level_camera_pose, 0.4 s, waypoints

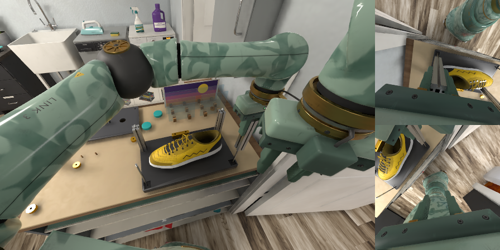R 152 227 109, 0 100 -1, 95 0 -31, 38. L 180 326 282, 0 100 0, -96 0 -27, 24. Base. Head 9 47. Camera 1413, 0 73 68, 100 0 0
R538557277500600499595500469038 L545581321500600500404500473024 B500500500 E500500

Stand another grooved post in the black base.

L545599321500600500404500473000
